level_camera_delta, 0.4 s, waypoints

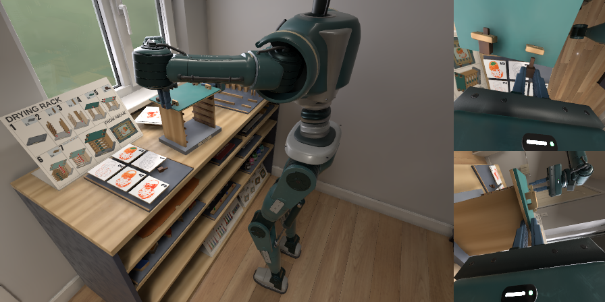R -109 441 1084, -62 0 -79, 0 -100 0, 8. L -236 419 855, 1 100 0, 79 -1 -61, 15. Base. Camera 654, -1 60 80, 100 2 0

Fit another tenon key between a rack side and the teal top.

R500500500500500500492 L501501503500500500485 B500500500
